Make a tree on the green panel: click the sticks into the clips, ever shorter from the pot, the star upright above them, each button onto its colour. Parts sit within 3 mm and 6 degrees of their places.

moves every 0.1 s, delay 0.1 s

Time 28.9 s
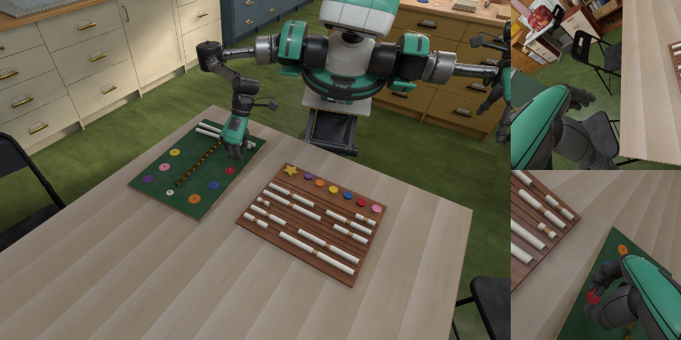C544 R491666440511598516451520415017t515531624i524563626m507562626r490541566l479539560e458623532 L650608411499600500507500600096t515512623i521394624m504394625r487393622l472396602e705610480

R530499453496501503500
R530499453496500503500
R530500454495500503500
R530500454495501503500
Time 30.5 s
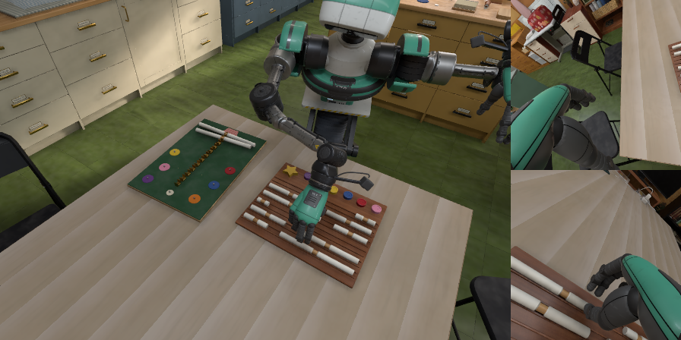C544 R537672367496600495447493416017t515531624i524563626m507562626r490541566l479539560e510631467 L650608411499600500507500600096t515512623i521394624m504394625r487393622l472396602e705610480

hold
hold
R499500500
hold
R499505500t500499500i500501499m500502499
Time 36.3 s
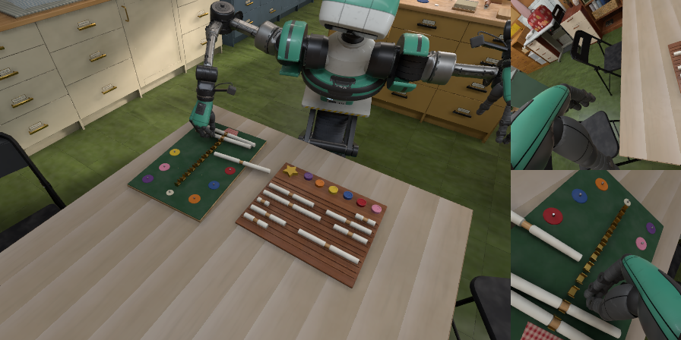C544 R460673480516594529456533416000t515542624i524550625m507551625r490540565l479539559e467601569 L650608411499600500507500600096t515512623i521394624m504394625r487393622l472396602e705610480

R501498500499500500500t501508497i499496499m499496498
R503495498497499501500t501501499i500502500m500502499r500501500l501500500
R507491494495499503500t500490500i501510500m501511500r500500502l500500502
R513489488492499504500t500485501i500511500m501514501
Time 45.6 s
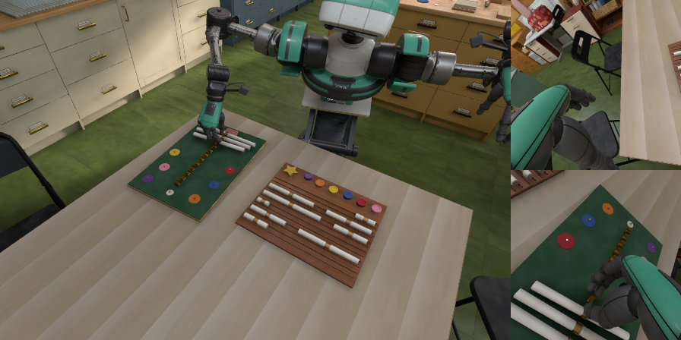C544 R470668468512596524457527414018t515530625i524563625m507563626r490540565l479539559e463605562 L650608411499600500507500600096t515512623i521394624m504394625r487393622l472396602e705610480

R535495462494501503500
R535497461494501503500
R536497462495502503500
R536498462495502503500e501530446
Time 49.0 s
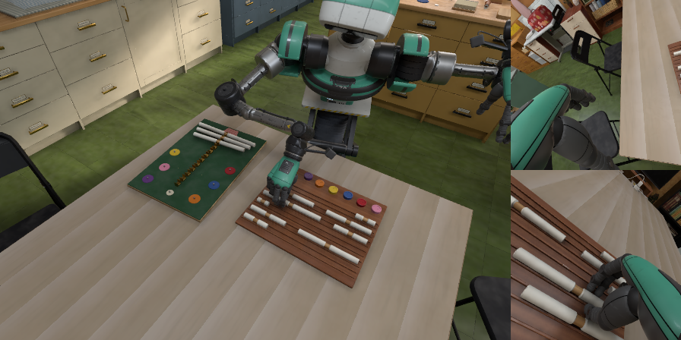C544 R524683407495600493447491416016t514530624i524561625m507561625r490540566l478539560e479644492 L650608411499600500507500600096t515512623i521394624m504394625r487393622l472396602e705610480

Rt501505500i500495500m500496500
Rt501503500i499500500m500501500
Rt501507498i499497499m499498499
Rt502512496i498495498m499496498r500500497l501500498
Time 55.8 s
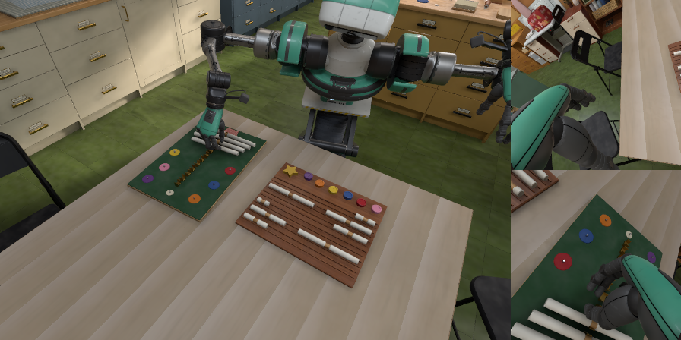C544 R471668457513596524453527416017t514531624i524563625m507562625r490540566l478539560e459612552 L650608411499600500507500600096t515512623i521394624m504394625r487393622l472396602e705610479

R536495460496501503500e497529452
R536496460496501503500
R537496460496501502500
R537498461496501502500
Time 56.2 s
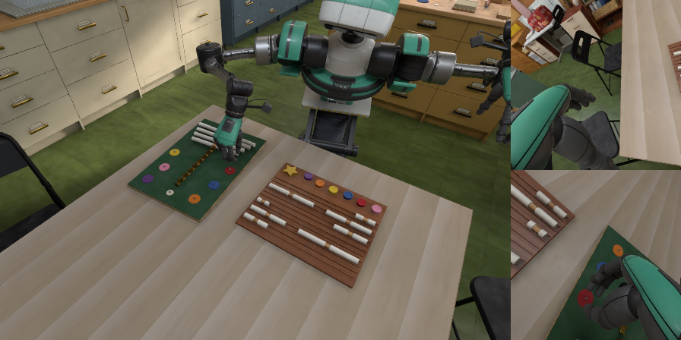C544 R486666439509598518451521415017t514531624i524563625m507562625r490540566l478539560e458624531 L650608411499600500507500600096t515512623i521394624m504394625r487393622l472396602e705610480

R536498460495501503500
R536499460495500503500
R537499460496500502500
R537499460496501502500
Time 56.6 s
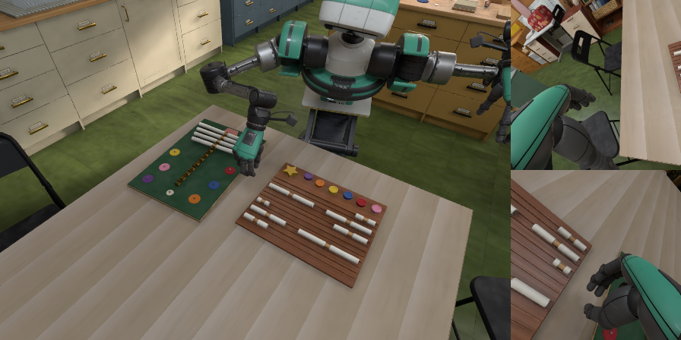C544 R502666422506599512450514415017t514531624i524563625m507562625r490540566l478539560e464633510 L650608411499600500507500600096t515512623i521394624m504394625r487393622l472396602e705610480

R537500460495501502500e527504457
R537501460495501503500e528501460
R536502460495501503500e531501463
R536503461495500502500e534501465
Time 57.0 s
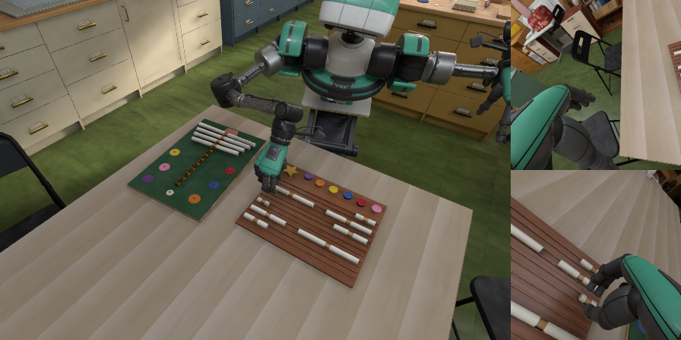C544 R517666404503600507448507415017t514531624i524563625m507562625r490540566l478539560e476635491 L650608411499600500506500600096t515512623i521394624m504394625r487393622l472396602e705610480

R536503461495500502500e536499468
R536504460495501502500e539497470
R535506460495501502500e541496472
R534507462495501502500e542496476
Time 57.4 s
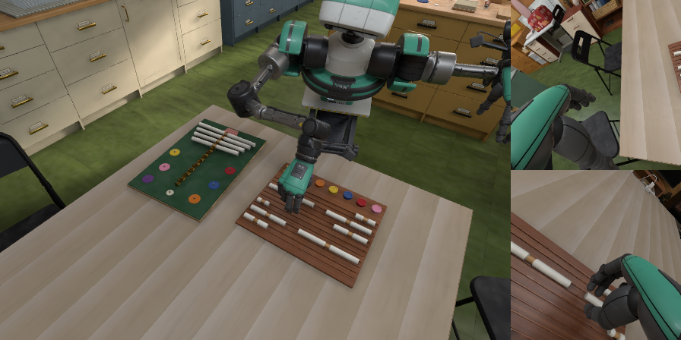C544 R532667387500600501447501415017t514531624i524563625m507562625r490540566l478539560e492635476 L650608411499600500507500600096t515512623i521394624m504394625r487393622l472396602e705610480

R530509467495501502500e539497481
R525509473495501502500
R517510481496500502500
R509509489497500501500
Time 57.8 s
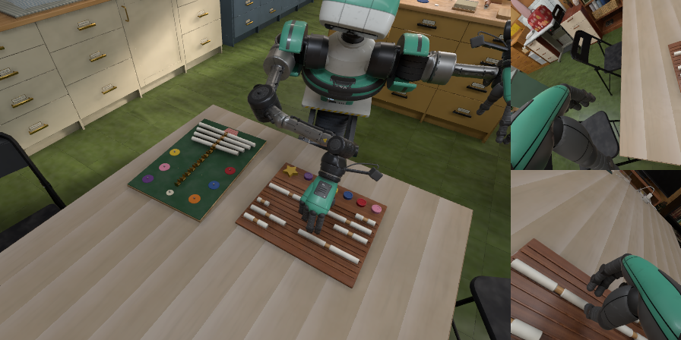C544 R545671374496600495447494416017t514531624i524563625m507562625r490540566l478539560e509633468 L650608411499600500507500600096t515512623i521394624m504394625r487393622l472396602e705610480

R503507494
hold
R500501500499500500500
hold
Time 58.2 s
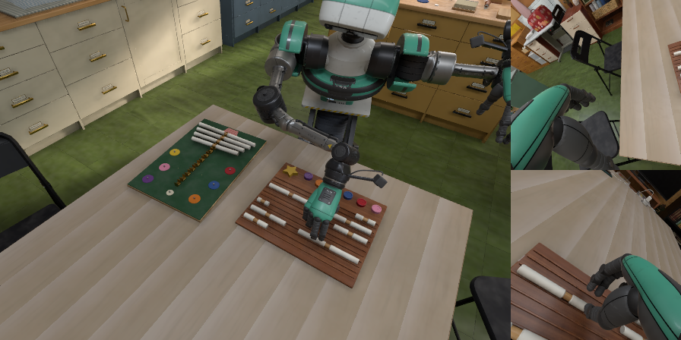C544 R546673371496600493447492416017t514531624i524563625m507562625r490540566l478539560e513633467 L650608411499600500507500600096t515512623i521394624m504394625r487393622l472396602e705610480

hold
R499508500t501499500i499501500m500502500
R500517499
R500520499
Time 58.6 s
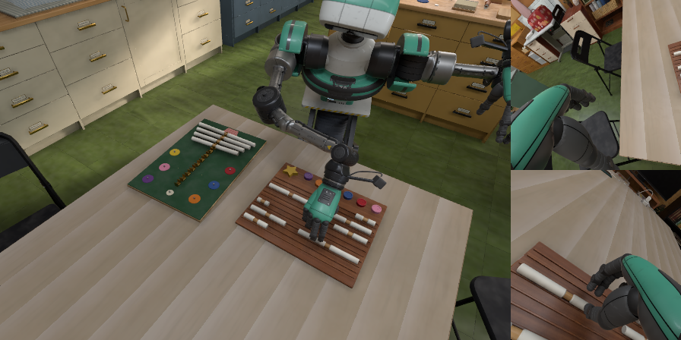C544 R546676371496600493447492416018t515530624i524563625m507563625r490540566l478539560e513634467 L650608411499600500507500600096t515512623i521394624m504394625r487393622l472396602e705610480

R500516500t500499500i500501500
R499513501
R500510501
R500505500
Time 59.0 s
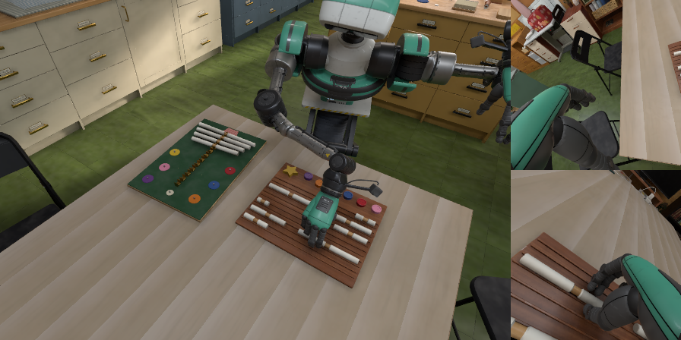C544 R546683371495600493447492416020t515529624i523564625m507564625r490540566l478539560e514637468 L650608411499600500507500600096t515512623i521394624m504394625r487393622l472396602e705610480

hold
hold
Rt500503500i500497500m500497500
Rt500505500i500495500m500495500
Ri500495500m500495500
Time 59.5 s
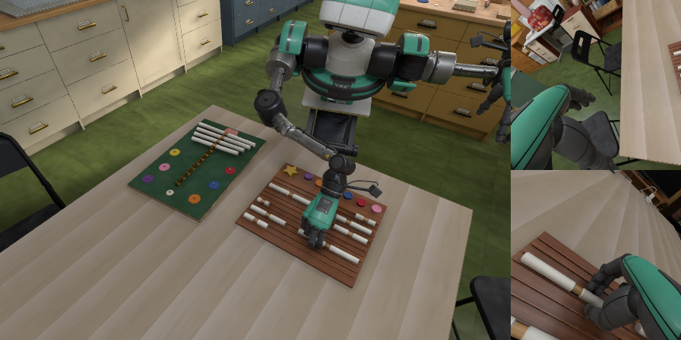C544 R546683371496600493447492416019t514530624i524564625m507564625r490540566l478539560e514638468 L650608411499600500507500600096t515512623i521394624m504394625r487393622l472396602e705610480

Rt501506500i500495500
Rt501507500i500500499m499500500
Rt501507499
Rt501509499m500500499
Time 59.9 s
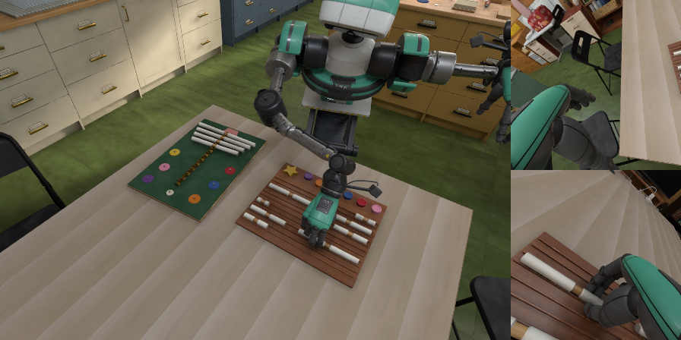C544 R546683371496600493447492416014t514532625i524561626m507561626r490540566l478539560e514638468 L650608411499600500507500600096t515512623i521394624m504394625r487393622l472396602e705610480

Rt501506499i500497500m500497499
Rt501511497i499494499m500494498r500501499l500500498
Rt502516495i499492498m499491497r500500497l501500497
Rt502517494i498492497
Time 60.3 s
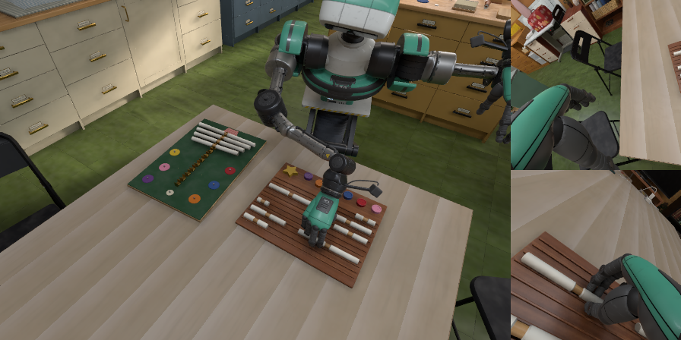C544 R546683371496600493447492416012t514534626i524561626m506561626r490540566l478539559e514638468 L650608411499600500507500600096t515512623i521394624m504394625r487393622l472396602e705610480

R499499500t502517494i499491497m500491496r500500497l501501497
R499495500t502517494r500500497
R499489500l501501498
R499484501i498492498r500500497l500500498
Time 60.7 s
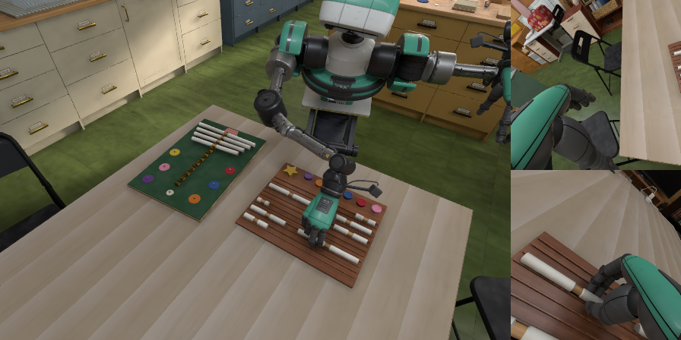C544 R546682371496600493447492416010t515535625i524560625m507560626r490540562l479540556e514638468 L650608411499600500507500600096t515512623i521394624m504394625r487393622l472396602e705610480

R495481506
R488481512502500499500r500500497l500500498e481493503
R479483521503499498500e469495509
R471485529504499498500e461499516
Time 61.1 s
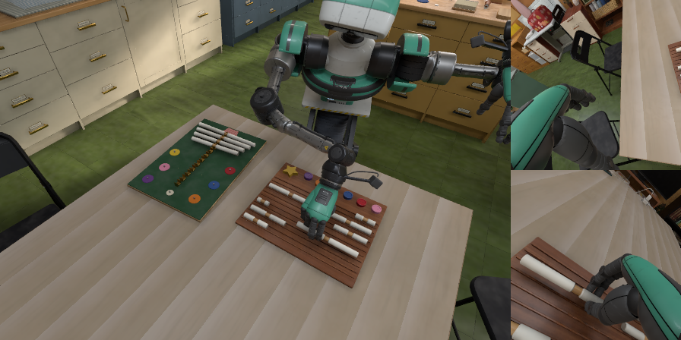C544 R544675374496600494446492416010t514535625i524560626m507560625r491540559l479540553e510635468 L650608411499600500507500600096t515512623i521394624m504394625r487393622l472396602e705610480

R465487535504499498500r499501499l500501499e457502521
R463490538505499498500e457503525
R462493538505499497500e458503528
R462494538505499497500i499492497r500501499l500501499e461501531
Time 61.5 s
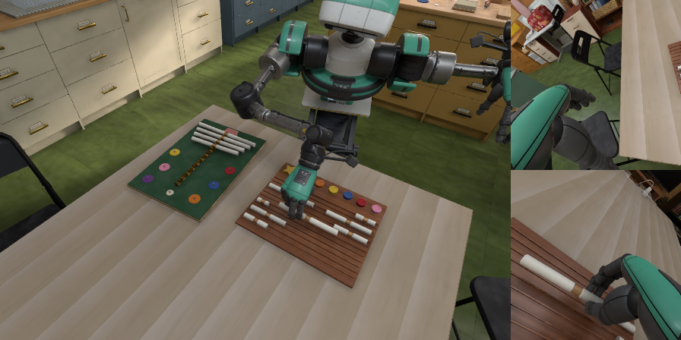C544 R530670388499600498448498415010t514535625i524560626m507560625r490541557l479541552e492636477 L650608411499600500507500600096t515512623i521394624m504394625r487393622l472396602e705610480

R462496539505499498500e464500534
R462495539505499498500e466498536
R462497539505499497500r500502499e468497538
R462498539505499497500e471495541
